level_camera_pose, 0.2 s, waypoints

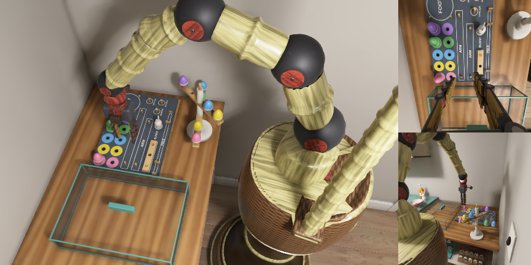R -259 1054 706, -1 100 0, 99 1 -15, 48. Base. Camera 1236, 1 83 56, 100 -1 0
R435764427499600500599501485048 B500500500

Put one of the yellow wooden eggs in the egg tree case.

R449759429500600500599500485048
